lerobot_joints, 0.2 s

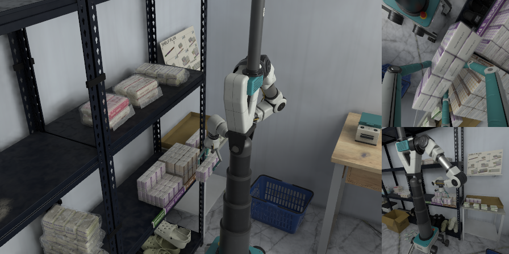R joints -10 46 -55 130 5 -81 66, 260 -185 800, 19 -2 -98, 98 -1 19, 65, tips 0 -44 200, 31 19 199, -31 19 200. Torso joints 534. Base. Camera -549 1543 2117, 41 -77 -49, -89 -46 0
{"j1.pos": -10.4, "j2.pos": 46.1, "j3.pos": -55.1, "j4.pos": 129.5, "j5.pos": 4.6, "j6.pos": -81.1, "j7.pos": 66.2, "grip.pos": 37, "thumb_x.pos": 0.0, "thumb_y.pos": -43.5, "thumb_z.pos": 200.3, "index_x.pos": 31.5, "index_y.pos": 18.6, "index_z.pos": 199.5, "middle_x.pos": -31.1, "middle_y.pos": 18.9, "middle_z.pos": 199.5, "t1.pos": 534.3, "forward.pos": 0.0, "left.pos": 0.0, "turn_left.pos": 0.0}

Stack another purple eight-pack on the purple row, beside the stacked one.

{"j1.pos": -8.3, "j2.pos": 38.8, "j3.pos": -58.6, "j4.pos": 127.9, "j5.pos": 1.2, "j6.pos": -86.5, "j7.pos": 66.4, "grip.pos": 29, "thumb_x.pos": 0.0, "thumb_y.pos": -15.7, "thumb_z.pos": 195.2, "index_x.pos": 24.7, "index_y.pos": 0.3, "index_z.pos": 196.0, "middle_x.pos": -22.8, "middle_y.pos": -1.6, "middle_z.pos": 195.4, "t1.pos": 534.3, "forward.pos": 0.0, "left.pos": -0.2, "turn_left.pos": 0.0}
